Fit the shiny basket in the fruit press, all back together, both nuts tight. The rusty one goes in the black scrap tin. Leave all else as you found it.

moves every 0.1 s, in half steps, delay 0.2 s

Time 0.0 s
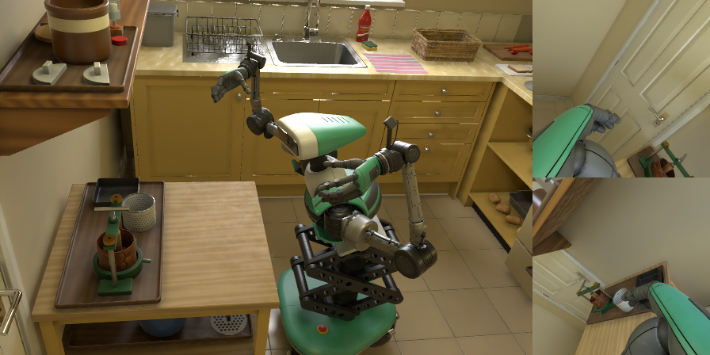C533 R480684657514527405401513489096t515488623i521606624m504606625r487607622l472604602e510749732 L548671513407531520519496598096t515512623i521394624m504394625r487393622l472396602e621736514

hold
R503494500 L503496500
R504484501e507486504 L504486501e498490493
R507472501499500502500e516472506 L507474501e499478489
R509460502e525460508 L509462502500500503500e502466486
R507454501e526450506 L509456502e503458487
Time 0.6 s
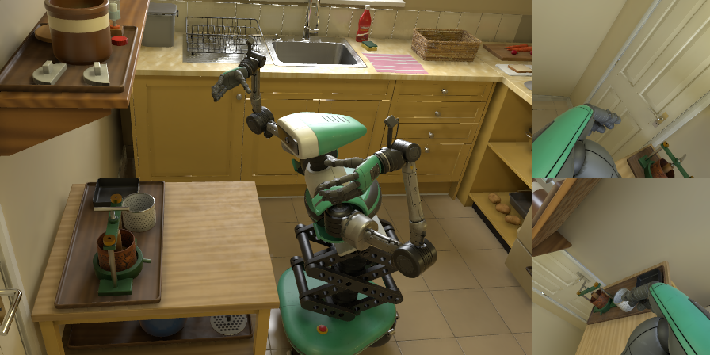C533 R481681657514527405401513489096t515488623i521606624m504606625r487607622l472604602e511746733 L549668514407531520519496598096t515512623i521394624m504394625r487393622l472396602e621734514

R504446501502500501500e523442504 L506448502e506448490
R502442501e520438501 L500444500e506440492
R500446500e518442500 L500444500e506442492
R500452500e520448501 L500450500e505448491
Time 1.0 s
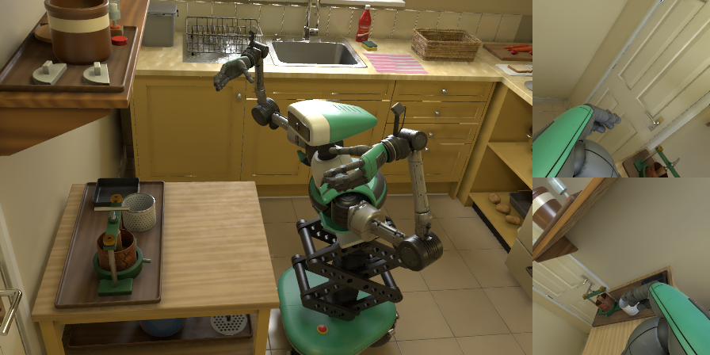C533 R482670657514527405401512489096t515488623i521606624m504606625r487607622l472604602e515734733 L550658514407530520519496598096t515512623i521394624m504394625r487393622l472396602e622723512

R500456500e521452503 L502454501e505454491
R500458500e522454505 L499460502e506456492
R498460499e520456504 L500462500e506458492
R498458499e519454503 L498458499e508456494
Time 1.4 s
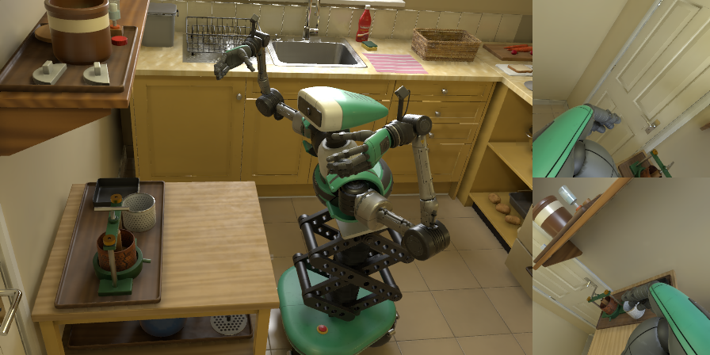C533 R482661657514527405401512489096t515488623i521606624m504606625r487607622l472604602e519724734 L551648514407530520519496598096t515512623i521394624m504394625r487393622l472396602e623713510

R500458500e519454503 L500456500e508454494
R499456502e519452503 L499456502e505454494
R499458502e517454501 L499458502e505456494
R497460500e517456501 L497460500e507458495
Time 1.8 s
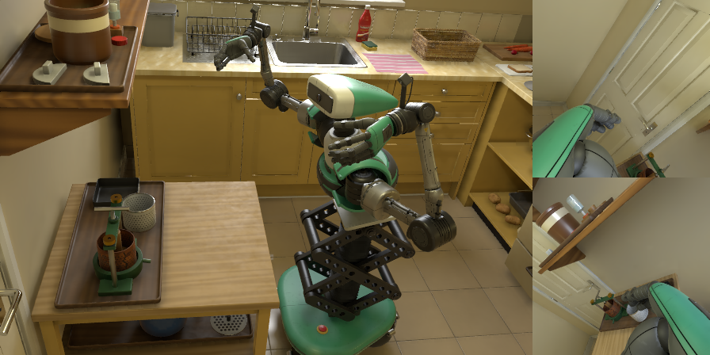C533 R482652657514527405401512489096t515488623i521606624m504606625r487607622l472604602e523714734 L550640514407530520519496598096t515512623i521394624m504394625r487393622l472396602e625704509

R498460499e516456500 L497460500e508456496
R498458499e516454500 L497458500e508454496
R500458500e516452500 L498458499e508454496
R497458500e516452500 L500456500e508452496
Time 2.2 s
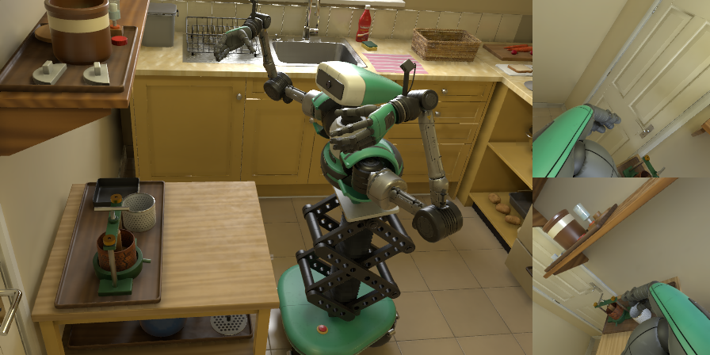C533 R482644657514527405401512489096t515488623i521606624m504606625r487607622l472604602e526705734 L550631514407530520519496598096t515512623i521394624m504394625r487393622l472396602e626695508

R497456500e516450500 L499454502e507450498
R497456500e513450500 L497454500e507448498
R497462500e513454500 L496460499498500499500e507452498
R496464499500500497500e513456500 L496462499e511454499
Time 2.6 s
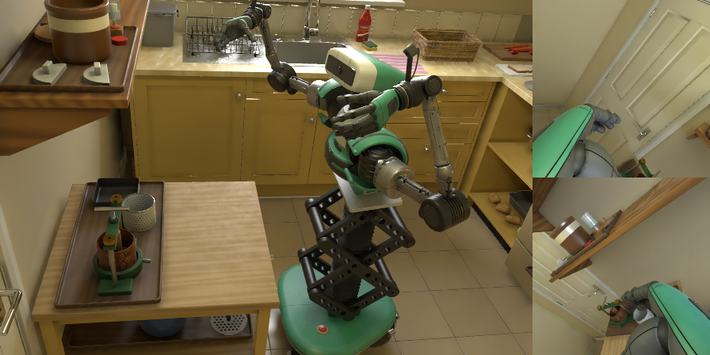C533 R481635657514527405401512489096t515488623i521606624m504606625r487607622l472604602e529695734 L550622514407530520519496598096t515512623i521394624m504394625r487393622l472396602e627685508

R496468499e516456503 L496466499e517456501
R496476499e513466503 L497474500501500498500e516466503
R497488500e507482504 L497486500e512480502
Le500494500
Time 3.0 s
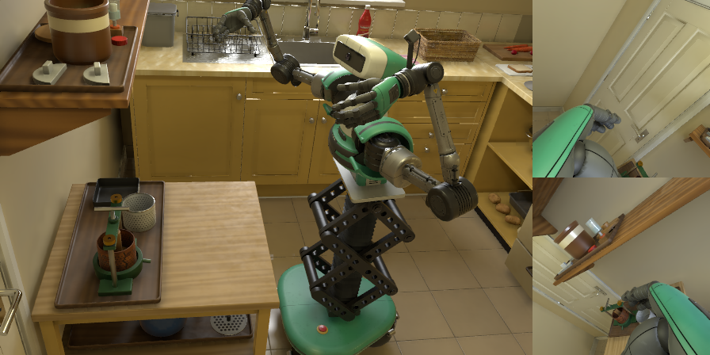C533 R481629657514527405401513489096t515488623i521606624m504606625r487607622l472604602e532686734 L549615514407531520519496598096t515512623i521394624m504394625r487393622l472396602e630676508

R497498500
hold
hold
hold
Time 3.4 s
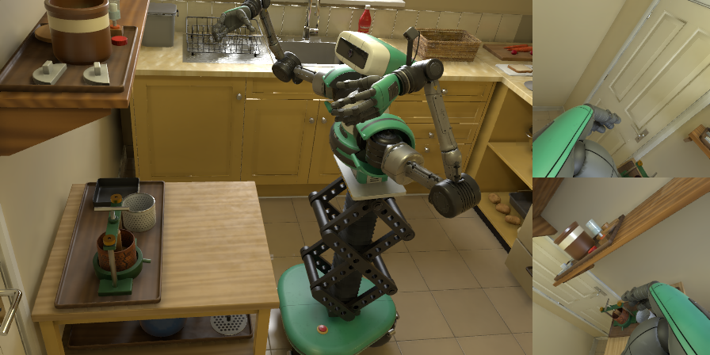C533 R480629657514527405402513489096t515488623i521606624m504606625r487607622l472604602e532686734 L548615514407531520519495598096t515512623i521394624m504394625r487393622l472396602e630676508

hold
R503498497498500499500
R502498491492500494500
R506496484485498484500e503504503
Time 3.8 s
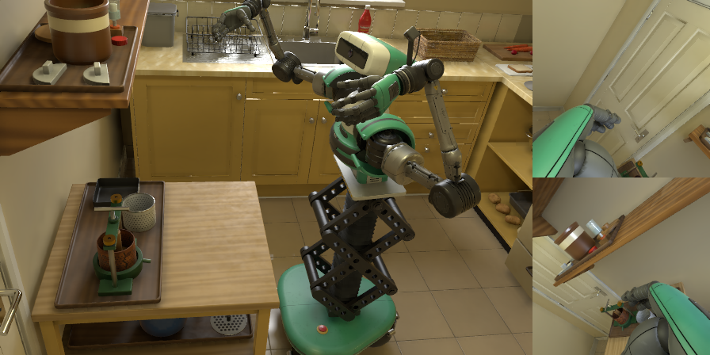C533 R480629657514526405402513489096t515488623i521606624m504606625r487607622l472604602e532686734 L548615514407531520519495598096t515512623i521394624m504394625r487393622l472396602e630675508

R508494475474494475500e506506505
R512494468464492465500e508510506
R513494464458490454500e509516508
R513494464451488440500e511518509
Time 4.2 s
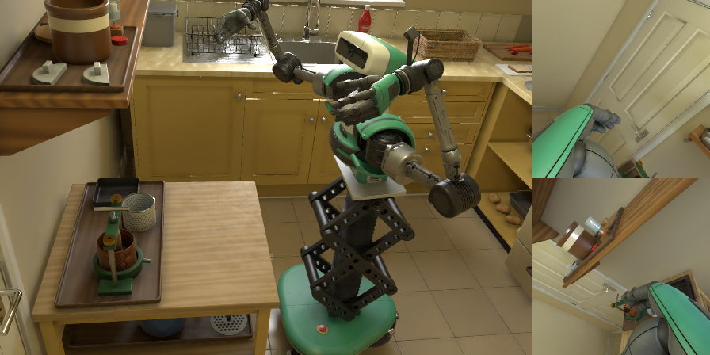C533 R482627652520508402405526482096t515488623i521606624m504606625r487607622l472604602e533688735 L548615513407531520519495598096t515512623i521394624m504394625r487393622l472396602e631675508

R509492465443486428500e514520512
R500496469438484416500e515524510
R494500476434482402500e518522513
R482508484431480389500e521520515
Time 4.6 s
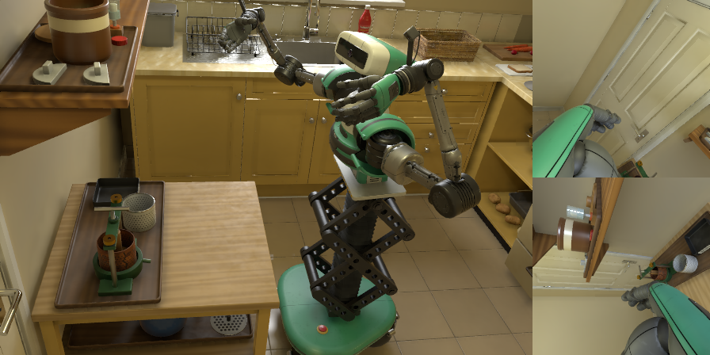C533 R484624645521461411429556458096t515488623i521606624m504606625r487607622l472604602e535692737 L548615513407531520519495598096t515512623i521394624m504394625r487393622l472396602e630675508

R468522491431480378500e523522517
R454536498429480371500e522522514
R442558503428480365500e524522512
R435580508426480361500e525518514
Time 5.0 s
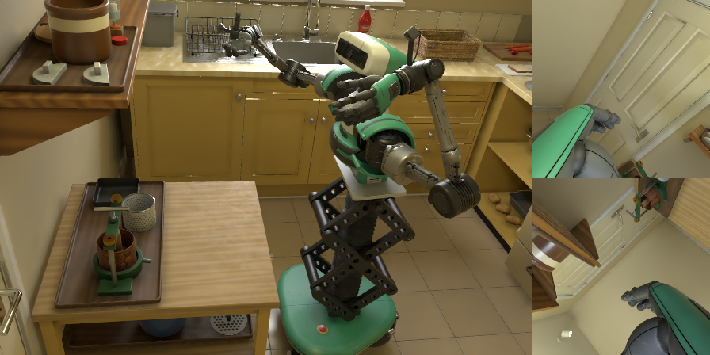C533 R476626644478422442490561421096t515488623i521606624m504606625r487607622l472604602e540696740 L548615513407531520519495598096t515512623i521394624m504394625r487393622l472396602e630676508

R436602511426484361500
R440624512428488363500
R448638511430492367500
R463648510433498372500
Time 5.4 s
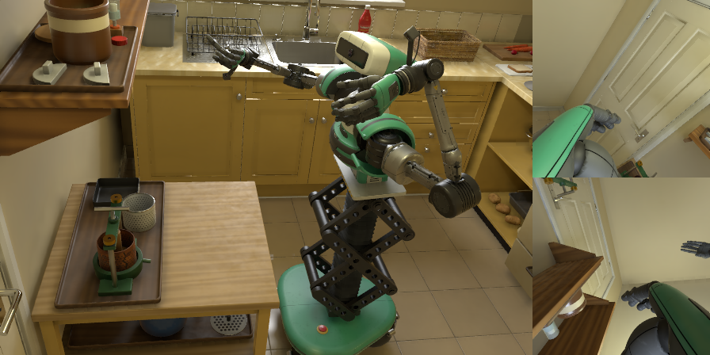C533 R461647647417453471533499406096t515488623i521606624m504606625r487607622l472604602e545699743 L548615514407531520519495598096t515512623i521394624m504394625r487393622l472396602e630675508

R477650509438504382500e521504512
R491646511443510394500e519502511
R502634510451512406500
R511620509459514418500
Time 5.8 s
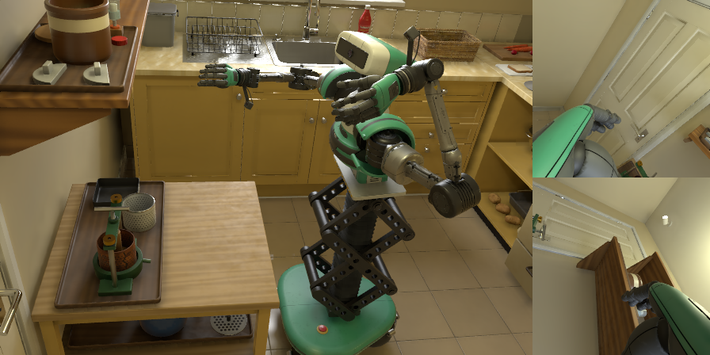C533 R455680649405521479504440420096t515488623i521606624m504606625r487607622l472604602e549701745 L548615514407531520519495598096t515512623i521394624m504394625r487393622l472396602e630675508

R516598509468514433500
R518576507476512451500e510498506
R515552504484510466500
R509528502491506482500
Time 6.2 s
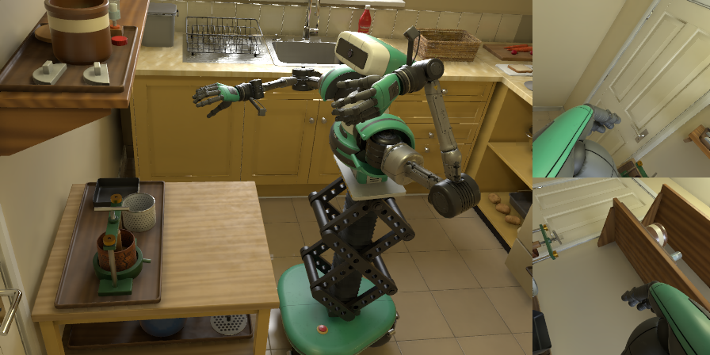C533 R458703651422559477465430438096t515488623i521606624m504606625r487607622l472604602e552702746 L548615514407531520519495598096t515512623i521394624m504394625r487393622l472396602e630675508

R503508500496502492500
R500500500
hold
hold
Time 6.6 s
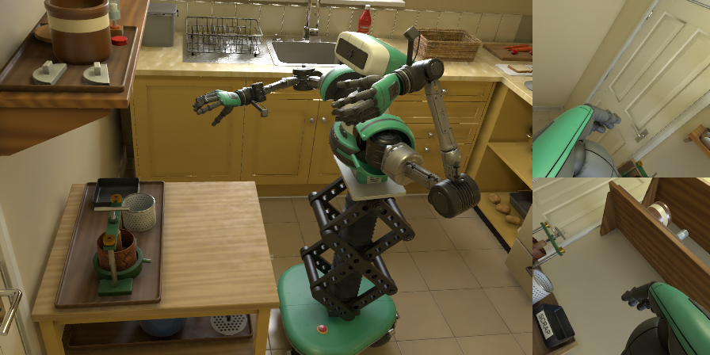C533 R460707651427565477457431442096t515488623i521606624m504606625r487607622l472604602e552702747 L548615513407531520519495598096t515512623i521394624m504394625r487393622l472396602e630676508

hold
hold
R500498500
hold
R500498500
hold
R500498500
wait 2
B501503500
B504511500
B507522499
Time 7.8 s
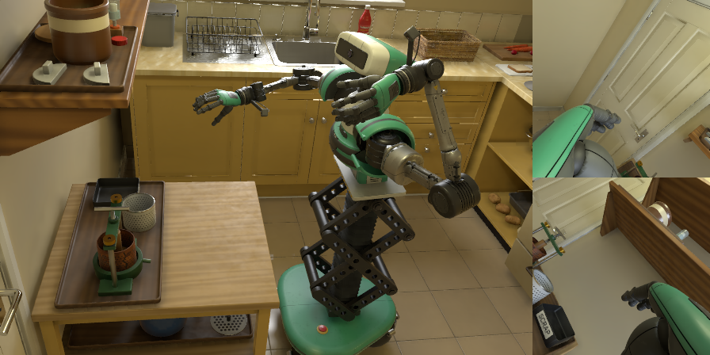C533 R459706651427564477457431442096t515488623i521606624m504606625r487607622l472604602e552702746 L548615514407531520519495598096t515512623i521394624m504394625r487393622l472396602e630676507

B511534499
B514543499
B518552499
B520558498
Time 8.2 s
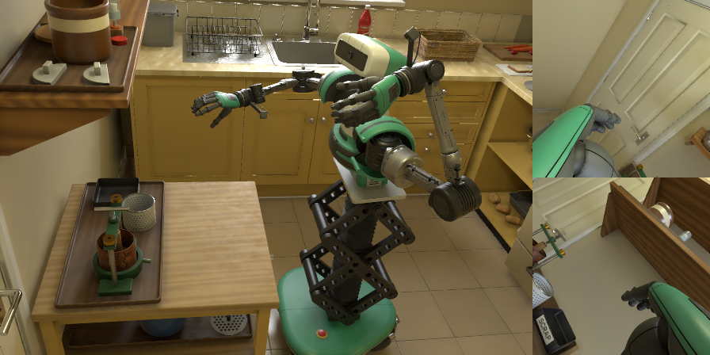C533 R458706642427564476457430442096t515488623i521606624m504606625r487607622l472604602e550702734 L546615505407531520519496598096t515512623i521394624m504394625r487393622l472396602e627675495

B521563498
B522566498
B523569498
B523569498
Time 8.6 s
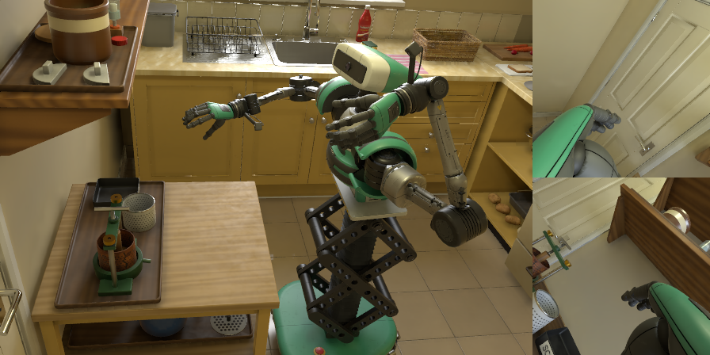C533 R453707618427564477457431442096t515488623i521606624m504606625r487607622l472604602e546702709 L541615479407531520520496598096t515512623i521394624m504394625r487393622l472396602e622676469

B522566499
B521562499
B519556498
B516549498
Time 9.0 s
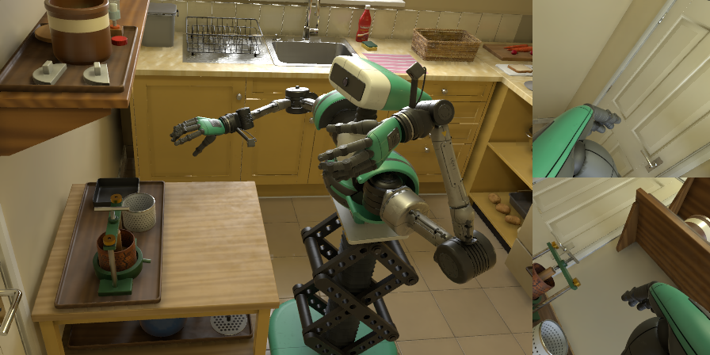C533 R447706589427565478457431442096t515488623i521606624m504606625r487607622l472604602e541702681 L534615450407531521520495598096t515512623i521394624m504394625r487393622l472396602e615676441

B513541499
B510531500
B507520500
B503509500
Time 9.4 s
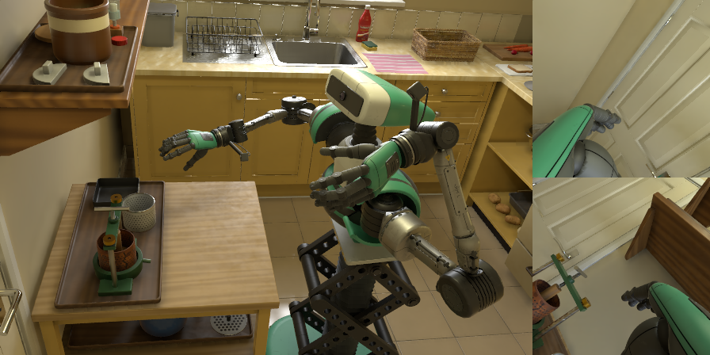C533 R443707570427565478456431443096t515488623i521606624m504606625r487607622l472604602e537702663 L530615431407531521521495598096t515512623i521394624m504394625r487393622l472396602e611676423

hold
hold
hold
hold
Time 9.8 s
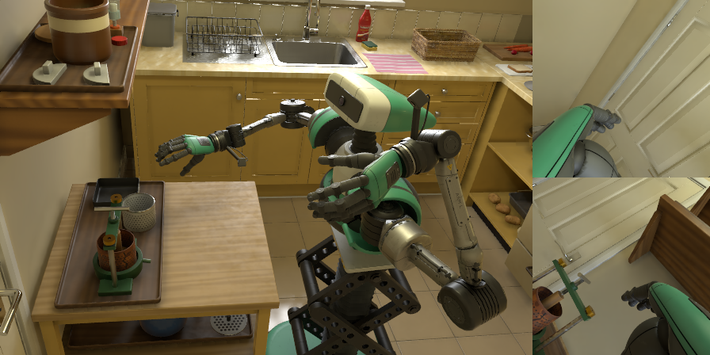C533 R443707567427565478456431443096t515488623i521606624m504606625r487607622l472604602e537702661 L529615428407531521521495598096t515512623i521394624m504394625r487393622l472396602e611676421

hold
hold
hold
hold
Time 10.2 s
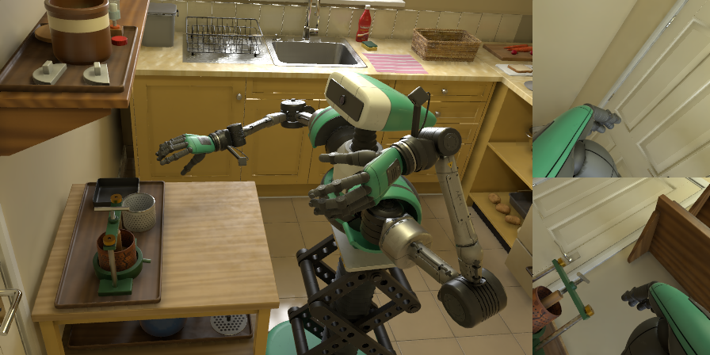C533 R443706567427564478456431443096t515488623i521606624m504606625r487607622l472604602e537702661 L529615428407531521521495598096t515512623i521394624m504394625r487393622l472396602e611676421

hold
Li498500500m500512501r500507501l500501500
Li496500500m500543488r500533498l502518507
Li495500500m501558464r502561474l505549500
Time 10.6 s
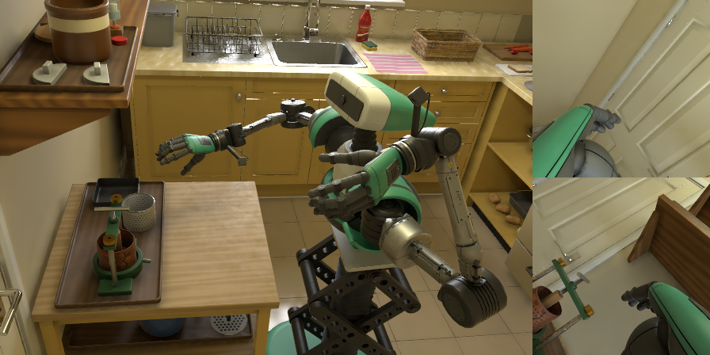C533 R443706567427564478456431443096t515488623i521606624m504606625r487607622l472604602e537702661 L529615428407531521521495598096t515512623i521394624m504394625r487393622l472396602e611676421

Lm502543455r502554453l507562474
Li498500500m502519466r504529453l505542454
Lm501504486r502506473
Lm501502493r500501491l501500481
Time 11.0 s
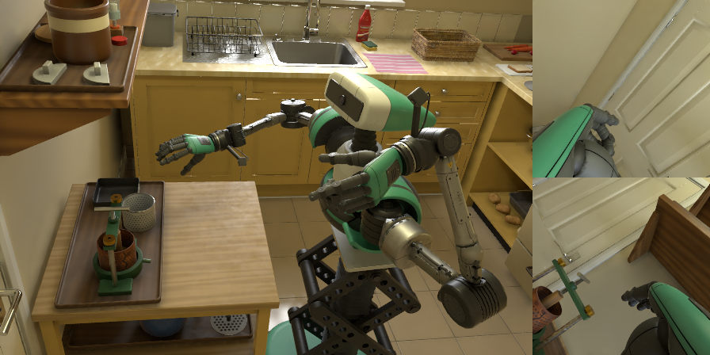C533 R443706567427564478456431443096t515488623i521606624m504606625r487607622l472604602e537702661 L529615428407531521521495598072t515512623i516396624m505454586r490458586l477457590e611676421

Lm500500496r500500495l501499493
Rm500499500 Lm500500497r500500496
Ri498500500m500488501r500494501l500499501 Lr500500498
Ri496500500m500457488r500467498l502482507 Lr500500499
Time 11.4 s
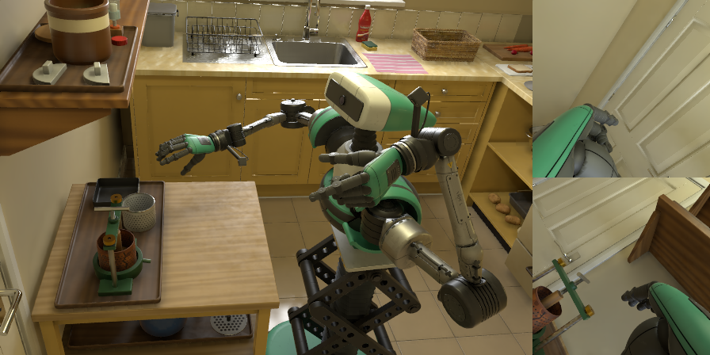C533 R443706567427564478456431443096t515488623i521606624m504606625r487607622l472604602e537702661 L529615428407531521521495598072t515512623i515394624m506456575r490460568l479461560e611676421

Ri495500500m501442464r502439474l505451500
Rm502457455r502446453l507438474
Ri498500500m502481466r504471452l505457452
Rm501496486r502495473l504485462
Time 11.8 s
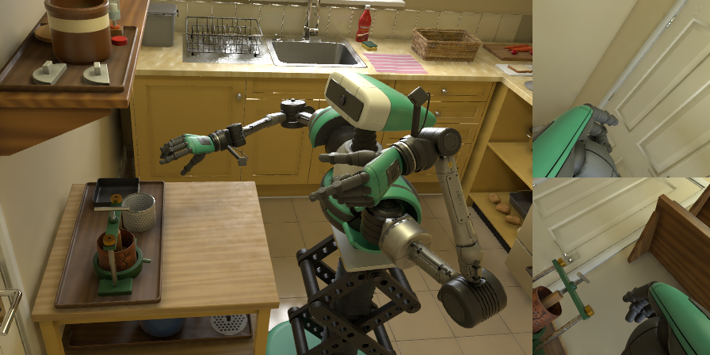C533 R443706567427564478456431443076t515488623i517605624m505552601r486555608l474567608e537702661 L529615428407531521521495598072t515512623i515394624m506456575r490460567l479460560e611676421

Rm501498493r500499489l500501482
Rm500500495r500500495
R498498499t500505501i500495501m500500497l500501497 L488510508496504499500t500495501i500504501
R491496495501502496500t500510502i500490502 L462534523484516497500t500490502i500510502
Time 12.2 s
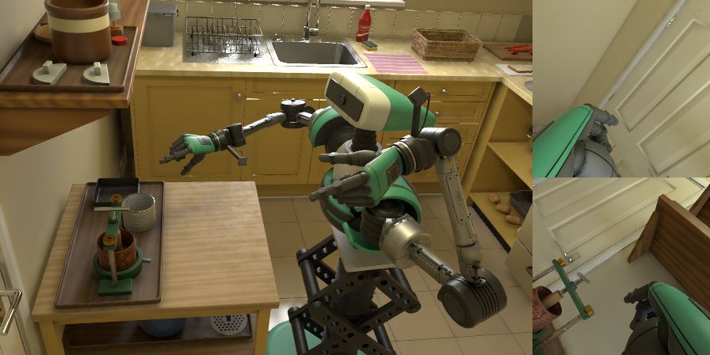C533 R443706567427564478456431443072t515488623i515605624m506543576r490540568l478539562e537702661 L529615428407531521521495598072t515512623i515394624m506456575r490460566l479460560e611676421

R484494491501506493500t500512501i500488501 L436558538474526494500t500489501i500511501
R479492488502506491500t500513500i500487500 L417574548465534491500t500487500i500513500
R478492486502508488500t500510500i500489500 L408582553462538492500t500490500i500511500
R473488485503508487500t500511500i500488500 L405584556461538490500t500489500i500512500
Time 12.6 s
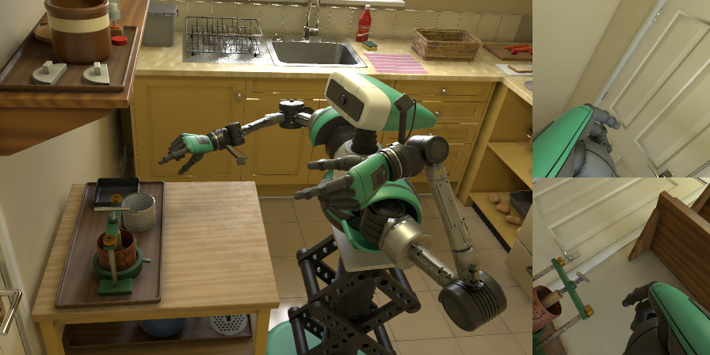C533 R441706566428567480453432443054t515499625i515593626m506543575r490540566l478539560e533703659 L521623433411537528532507594055t515501625i515406626m506456575r490460566l479460560e613680421

R472488481504510485500t500511500i500495500 L404584557461538490500t500497500i500501500
R467486480504510485500t500504500i500495500 L403584559461540490500t500488499i500511499m500500498r500500498l500500499
R464486477504512483500t500503500i500497500 L403586559462540492500t500501500i500502500m500500499r500500499l500501500
R461484478504512483500 L403586559462540492500t500497500i500504500
